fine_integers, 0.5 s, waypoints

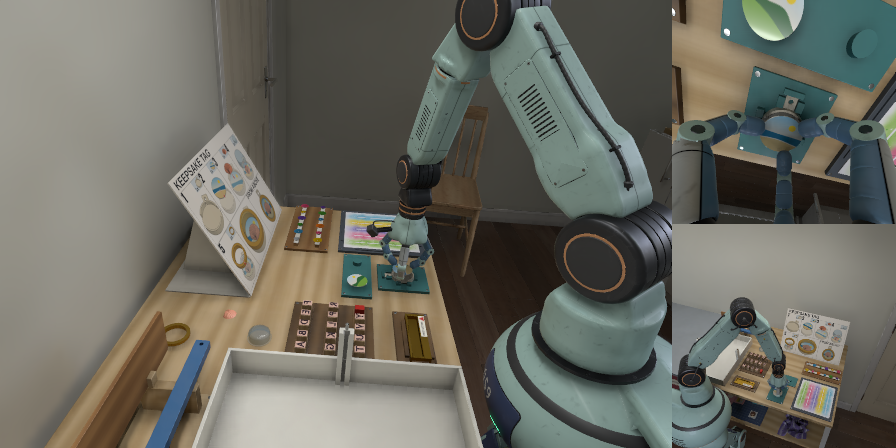R 203 -345 23, 0 0 -100, -21 -98 0, 39, tips 0 -31 133, 23 13 133, -22 13 133. Base. Camera 359 504 601, 1 -88 -48, -100 -4 6
20348,-34495,2264,-31236,3274,-4,3929,0,-3108,13315,2252,1251,13323,-2249,1324,13277,0,0,0

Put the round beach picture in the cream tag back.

20021,-34558,1152,-31288,2728,-4,2445,0,-2860,13248,1951,1019,13201,-1939,1125,13154,-5,-17,0
